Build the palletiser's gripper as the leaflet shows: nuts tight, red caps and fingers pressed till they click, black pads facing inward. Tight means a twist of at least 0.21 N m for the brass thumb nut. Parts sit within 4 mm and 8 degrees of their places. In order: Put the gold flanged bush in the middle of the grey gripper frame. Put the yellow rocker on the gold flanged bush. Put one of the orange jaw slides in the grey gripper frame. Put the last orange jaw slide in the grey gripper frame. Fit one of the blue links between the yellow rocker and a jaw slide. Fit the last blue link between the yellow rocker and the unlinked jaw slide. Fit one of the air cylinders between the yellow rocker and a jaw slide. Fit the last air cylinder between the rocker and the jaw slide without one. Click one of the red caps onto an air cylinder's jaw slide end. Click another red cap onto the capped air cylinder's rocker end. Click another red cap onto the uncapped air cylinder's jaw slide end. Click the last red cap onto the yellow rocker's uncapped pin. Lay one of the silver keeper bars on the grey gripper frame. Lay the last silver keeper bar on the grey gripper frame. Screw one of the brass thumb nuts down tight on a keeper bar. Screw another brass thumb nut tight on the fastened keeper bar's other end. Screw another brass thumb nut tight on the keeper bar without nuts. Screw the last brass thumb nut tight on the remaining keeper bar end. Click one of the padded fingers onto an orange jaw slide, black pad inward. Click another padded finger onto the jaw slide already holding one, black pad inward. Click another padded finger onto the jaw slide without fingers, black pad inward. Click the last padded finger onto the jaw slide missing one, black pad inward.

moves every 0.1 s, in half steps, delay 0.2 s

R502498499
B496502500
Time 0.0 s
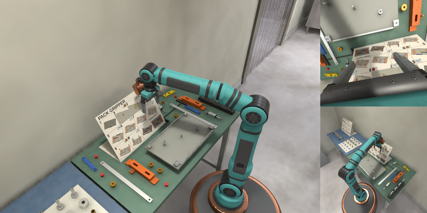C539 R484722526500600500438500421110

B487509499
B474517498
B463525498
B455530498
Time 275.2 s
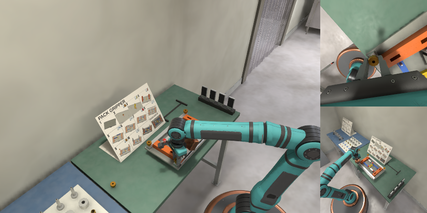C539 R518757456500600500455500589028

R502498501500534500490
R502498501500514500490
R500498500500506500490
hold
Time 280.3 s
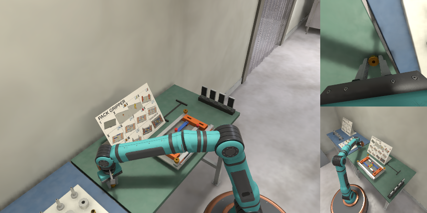C539 R435777434500600500419500442029

R502492501
R502466501500496500500
R506430502499492502500
R519394508499484502500
R533374519499478502500
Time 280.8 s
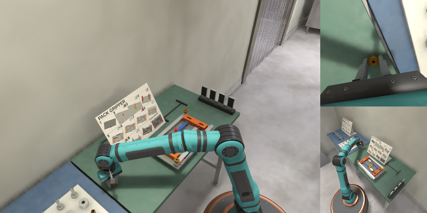C539 R435773434501600500420500441029

R556376536500472500500
R577392548500466500500
R597418563500464500500
R610442571500462500500
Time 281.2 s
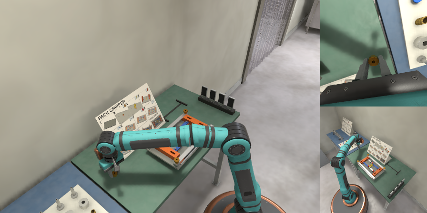C539 R442753439500600500429500429029

R619466576501462499500
R624482578502462499500
R624492578502462499500
R626496579500464500500
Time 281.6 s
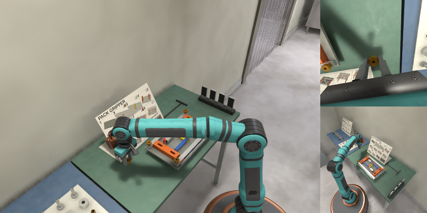C539 R461746451500600500447500415029

R626496579500464500500
R625496579502464499500
R625496579502464499500
R625498580502464499500
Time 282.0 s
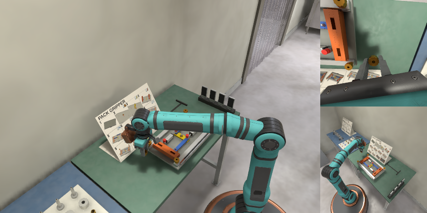C539 R482746464500600499466499406029

R624498579500464500500
R625498580502464500500
R625498580502464500500
R626496580502462500500
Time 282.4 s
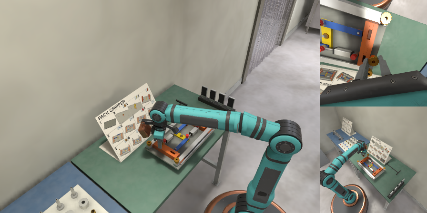C539 R502746478500600499486499401029

R625496580502462500500
R624498579502464498500
R624498580502464498500
R624498579500464498500
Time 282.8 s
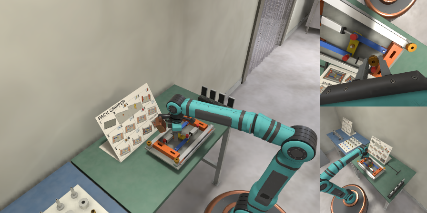C539 R523746491499600500508500400029

R624496579500464498500
R623496579500464498500
R624498580502464499500
R624498580502464499500
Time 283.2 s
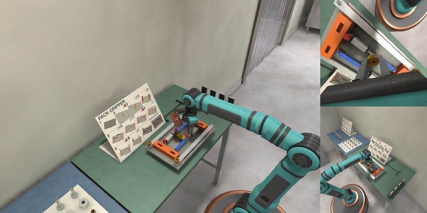C539 R543746504500600499529499404029

R624502579503464499500
R621508578501464498500
R604520569501470498500
R583530556501476498500
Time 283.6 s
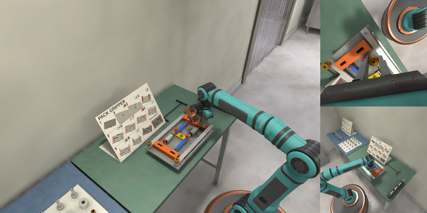C539 R564747517499600499549500413029

R552528534
R525518517
R509506504501498498500
hold
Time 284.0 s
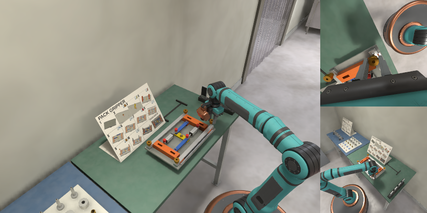C539 R575751525500600499558500418029

R501498498
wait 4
R500498497
hold
hold
hold
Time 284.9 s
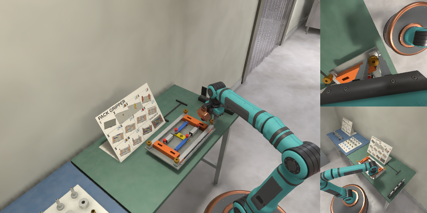C539 R575752525500600500558500418029

R501500498
R500504500
R500510500
R501514498
R501518498
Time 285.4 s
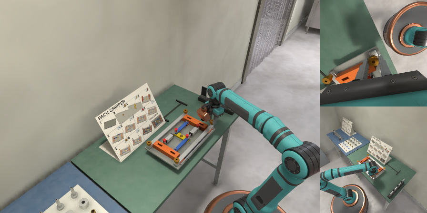C539 R574753525500600500558500418029

R501516498502506501500
R501512498502544501500
R501506498500588500500
R501502498500622500500
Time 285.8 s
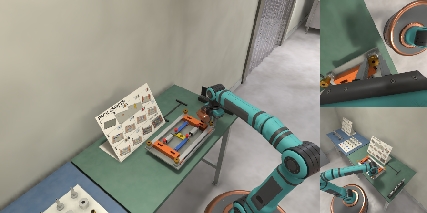C539 R575755525500600500553500415029

R501502498500634500500
R500502498500638500500
R500502498500638500500
R502502498500640500500
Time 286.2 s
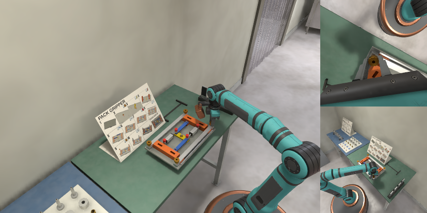C539 R575755525500600500483500401029

R502502499500640500500
R502502499500640500500
R501502499500640500500
R501502498500640500500
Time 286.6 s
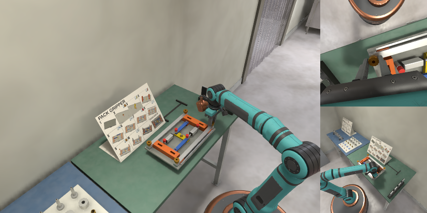C539 R575755525500600500417500444029

R501502498500638500500
R500502498500638500500
R502502498500638500500
R502502498500640500500
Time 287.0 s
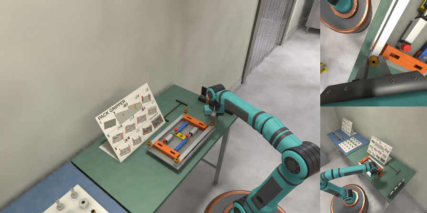C539 R575756525500600500402500521029

R501502497500640500500
R500502497500640500500
R501502499500640500500
R501502498500640500500
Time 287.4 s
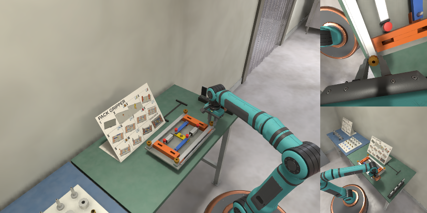C539 R575756525500600500447500585029

R501502498500640500500
R500502498500638500500
R500502498500638500500
R501502498500634500500
